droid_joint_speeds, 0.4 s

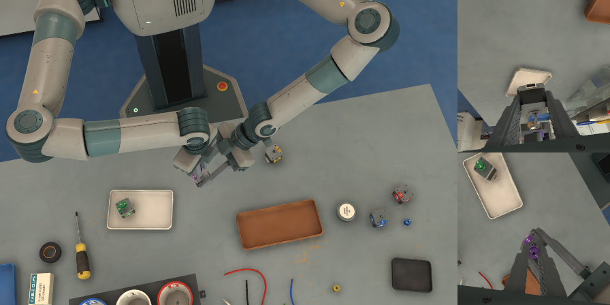R joints 98 23 -95 106 -84 86 -139, 556 -47 1003, 0 0 -100, -66 75 0, 17. L joints 104 27 -129 115 -112 9 -157, 554 -48 942, 13 -73 -67, 98 17 0, 41. Torso joints 715. Base. Camera 1046 -113 2270, -37 11 -92, 30 95 0

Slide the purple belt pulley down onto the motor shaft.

[-0.02, 0.00, -0.01, 0.00, -0.02, -0.01, 0.00, 1.00, 0.00, 0.00, 0.00, 0.00, 0.00, 0.00, 0.00, 0.99, 0.000, 0.000, 0.000, 0.000]
